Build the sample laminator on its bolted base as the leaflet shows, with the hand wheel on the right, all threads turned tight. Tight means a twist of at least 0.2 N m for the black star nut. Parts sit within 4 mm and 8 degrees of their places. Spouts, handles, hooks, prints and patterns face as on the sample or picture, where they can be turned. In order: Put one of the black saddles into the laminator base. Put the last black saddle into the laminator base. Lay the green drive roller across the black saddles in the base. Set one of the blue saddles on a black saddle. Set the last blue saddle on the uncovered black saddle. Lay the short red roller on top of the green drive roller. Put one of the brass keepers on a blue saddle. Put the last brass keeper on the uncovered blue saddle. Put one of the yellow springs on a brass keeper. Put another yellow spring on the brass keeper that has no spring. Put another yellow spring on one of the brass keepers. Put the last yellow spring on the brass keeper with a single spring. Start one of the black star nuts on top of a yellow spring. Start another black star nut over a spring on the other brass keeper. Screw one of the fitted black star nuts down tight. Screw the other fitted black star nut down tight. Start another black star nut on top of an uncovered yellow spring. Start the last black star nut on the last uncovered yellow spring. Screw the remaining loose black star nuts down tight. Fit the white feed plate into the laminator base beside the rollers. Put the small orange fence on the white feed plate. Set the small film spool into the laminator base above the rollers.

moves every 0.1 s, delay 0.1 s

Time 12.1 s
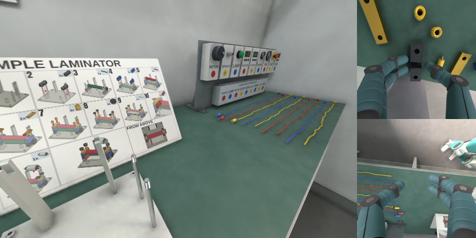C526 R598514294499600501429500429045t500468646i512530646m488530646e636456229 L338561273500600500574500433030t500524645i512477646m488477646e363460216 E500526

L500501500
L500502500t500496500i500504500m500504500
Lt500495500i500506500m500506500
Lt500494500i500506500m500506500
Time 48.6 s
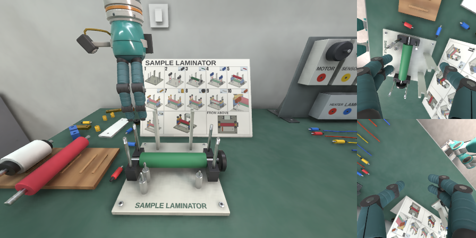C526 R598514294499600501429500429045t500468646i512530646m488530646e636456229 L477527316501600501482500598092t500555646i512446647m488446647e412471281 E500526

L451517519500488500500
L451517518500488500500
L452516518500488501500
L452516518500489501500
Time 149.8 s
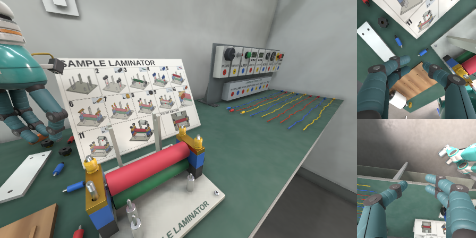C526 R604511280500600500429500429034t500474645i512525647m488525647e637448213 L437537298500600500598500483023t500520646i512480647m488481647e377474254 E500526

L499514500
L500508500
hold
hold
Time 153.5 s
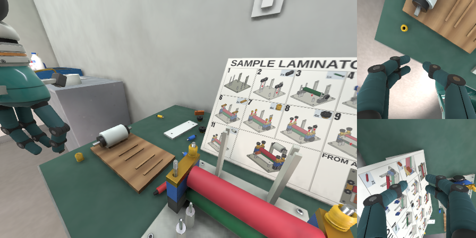C526 R604511280500600500429500429034t500474645i512525647m488525647e637447213 L436542298500600500598500482023t500520646i512480647m488481647e376477253 E500526

hold
hold
hold
hold
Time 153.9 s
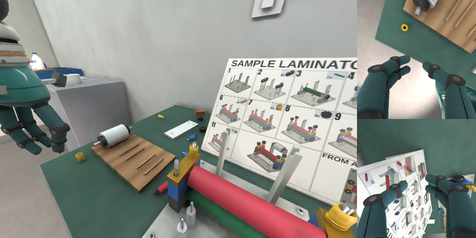C526 R604511280500600500429500429034t500474645i512525647m488525647e637448213 L436542298500600500598500482023t500520646i512480647m488481647e377477253 E500526

hold
hold
L498503504
L497506510
L494511519500501500500
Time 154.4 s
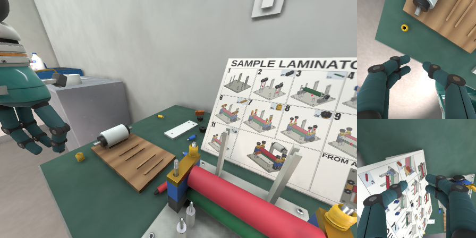C526 R604511280500600500429500429034t500474645i512525647m488525647e637448213 L436543299500600500598500482023t500520646i512480647m488481647e377477254 E500526

L491515527
L490517531500502500500
L491517529
L493513521
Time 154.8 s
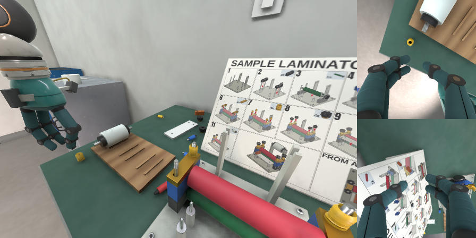C526 R604511280500600500429500429034t500474645i512525647m488525647e637448213 L433548309500600499598500481023t500520646i512480647m488481647e380481257 E500526

L495508513
L497503506
L500501502501501500500
hold
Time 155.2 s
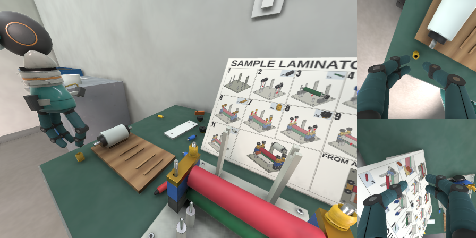C526 R604511280500600500429500429034t500474645i512525647m488525647e637448213 L431552316500600499598500480023t500520646i512480647m488481647e382483260 E500526

L500500500
L500501500
L500507500
L501515500
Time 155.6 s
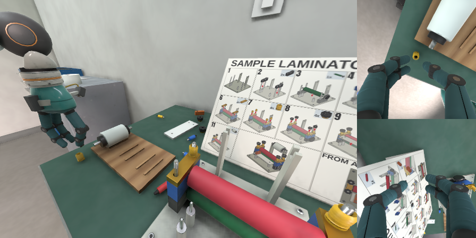C526 R604511280500600500429500429034t500474645i512525647m488525647e637448213 L431553316500600500598500479023t500520646i512480647m488481647e382484260 E500526

L502522500500500501500
L502524501
L501519501
L500511500t500495500i500505500m500505500
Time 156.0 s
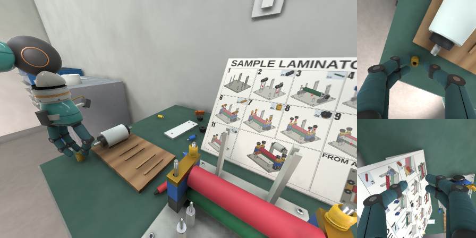C526 R604511280500600500429500429034t500474645i512525647m488525647e637448213 L431562317500600500598500479023t500520646i512480647m488481647e384488261 E500526

L500504500i500506500m500506500
L500502500t500494500i500506500m500506500
Lt500494500i500506500m500506500
Lt500495500i500506500m500506500
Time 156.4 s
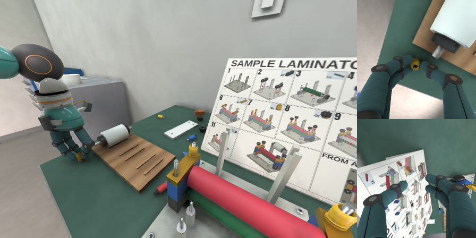C526 R604511280500600500429500429034t500474645i512525647m488525647e637448213 L431564317500600500598501479012t500515646i512485647m488486647e384489261 E500526

Lt500499500i500506500m500502500
Li500504499m500501499
Lt500493497i500504498m500506497
L500496500t500488495i500506497m500509496
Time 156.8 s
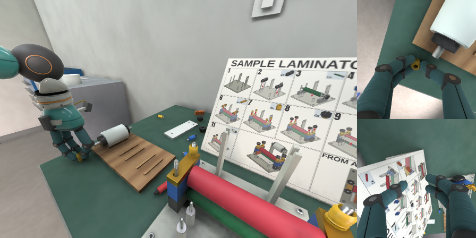C526 R604511280500600500429500429034t500474645i512525647m488525647e637448213 L431564317500600500598501479009t500515646i512490647m488488647e384489261 E500526

L500490500t500488495
L504481499500499500500i500506497
L508475496500498500500i500507497
L517472492500497500500
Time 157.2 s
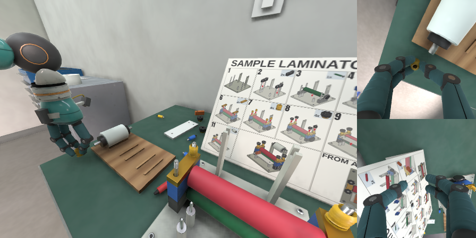C526 R604511280500600500429500429034t500474645i512525647m488525647e637448213 L433558316500600500598501480006t500512645i512490647m488488647e384487261 E500526

L527472488500496500500
L537476484500495499500
L543480481500494499500
L545481479500494500500
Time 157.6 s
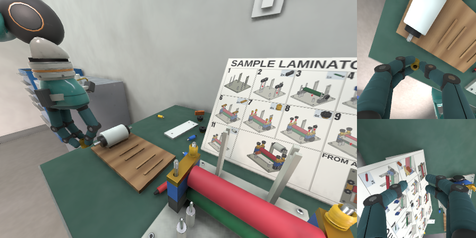C526 R604511280500600500429500429034t500474645i512525647m488525647e637448213 L445547310500600501599500487006t500512645i512490647m488488647e385483263 E500526

L546481479500493500500
L546481478500493499500e523495519
L546481478500493499500
L546481479500493500500
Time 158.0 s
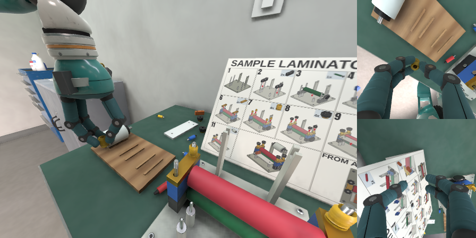C526 R604511280500600500429500429034t500474645i512525647m488525647e637448213 L465539300500600502600500497006t500512645i512490647m488488647e394482271 E500526

L546482479500493500500
L546482479500494499500
L545482479500494499500
L543484480500493499500
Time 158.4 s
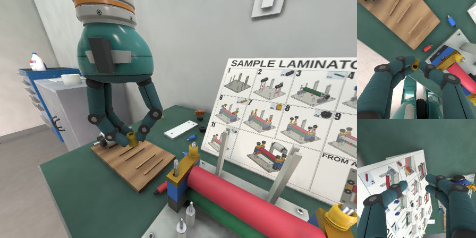C526 R604511280500600500429500429034t500474645i512525647m488525647e637448213 L485531291500600502600500506006t500512645i512490647m488488647e408480279 E500526

L539488482500494500500
L530495486500496500500
L520502490500497500500
L510506495
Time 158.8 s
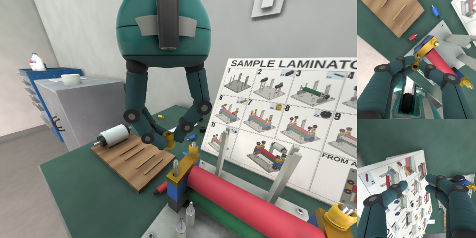C526 R604511280500600500429500429034t500474645i512525647m488525647e637448213 L499527284500600503599500514006t500512645i512490647m488488647e424478285 E500526

L503506498
L500504500500500499500
L500501500
hold
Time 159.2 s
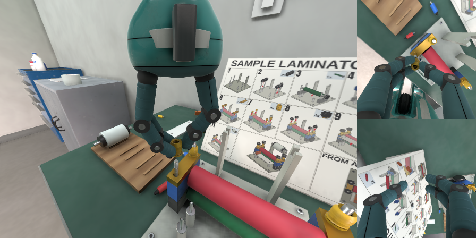C526 R604511280500600500429500429034t500474645i512525647m488525647e637448213 L501529283500600503599499515006t500512645i512490647m488488647e427480285 E500526

hold
L500504500
L500507501500500501500
L500511501
L500513501499500501500
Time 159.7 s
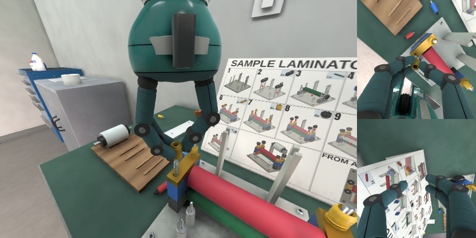C526 R604511280500600500429500429034t500474645i512525647m488525647e637448213 L501531283500600503599500515006t500512645i512490647m488488647e427481285 E500526

L500514500
L500512499500500500500
L500509499
L500507499
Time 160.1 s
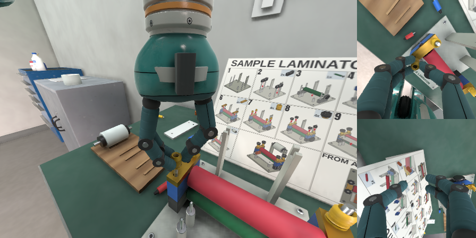C526 R604511280500600500429500429034t500474645i512525647m488525647e637448213 L501536283499600502599501515006t500512645i512490647m488488647e427484285 E500526

Lm500509497
Lt500489495i500508496m500510496
Lt500487495i500509496m500511496
Lt500487494i500510496
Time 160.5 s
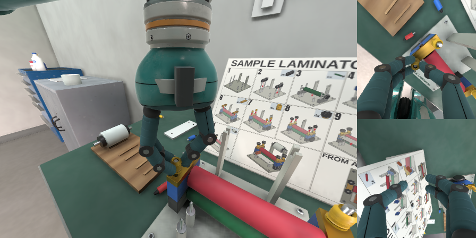C526 R604511280500600500429500429034t500474645i512525647m488525647e637448213 L501538283499600502599501515006t500512645i512490646m488489647e427485285 E500526

L500501499
L500504499
L500508499
L500509499
L500506499t500490496i500507497m500508497
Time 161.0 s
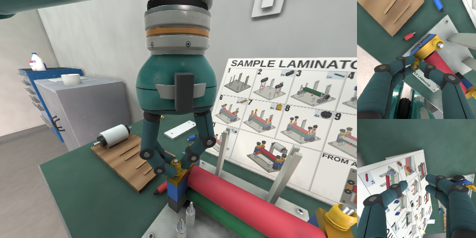C526 R604511280500600500429500429034t500474645i512525647m488525647e637448213 L501540283499600502599501515005t500512645i512490646m488489647e427486285 E500526

L500504499t500497499i500502499m500503499
Lt500501500i500499500m500499500
Lt500502500i500498500m500498500
Lt500503500i500497500m500497500
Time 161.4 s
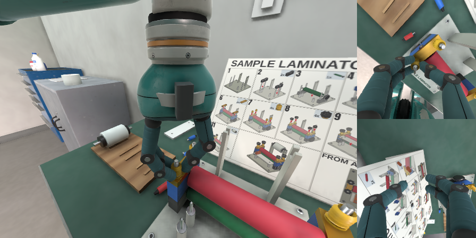C526 R604511280500600500429500429034t500474645i512525647m488525647e637448213 L501541283499600502599501515008t500513645i512489646m488488647e427487285 E500526

Lt500504500i500496500m500496500
Lt500507500i500492500m500493500
L500500500t500505500i500493500m500495500
Lt500503500i500496500
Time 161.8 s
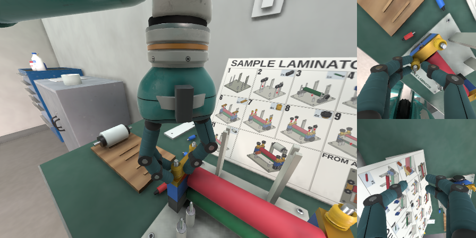C526 R604511280500600500429500429034t500474645i512525647m488525647e637448213 L501542283499600502599501515018t500519645i512483646m488483647e427487285 E500526

R500497500 L500498501
R500493500 L500493500
R501485502500501500500 L500484500
R503477505500504500500 L499475500
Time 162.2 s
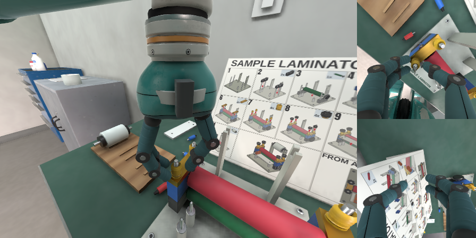C526 R604508280500600500429500429034t500474645i512525647m488525647e637447213 L501540283499600502599501515022t500520645i512481646m488481647e427486285 E500526

R506471513500509500500t500498500i500502500m500502500 L495469501500496500500
R511470524500514500500 L487468502500491500500
R515472533500520500500 L475474504499484500500
R519476540500525500500 L463482505499476500500
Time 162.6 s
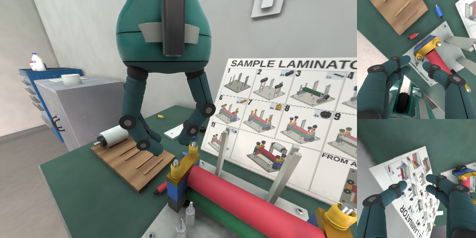C526 R607496287500600500418500442037t500473645i512526647m488526647e635444217 L497527284499600502597500524022t500520645i512481646m488481647e425479285 E500526

R521484544500528500500e483480533 L454488505499470500500
R521493545500528500500 L449492506499467500500
R521503546500528500500 L447495506499465500500
R522515545500528500500 L447496506499465501500
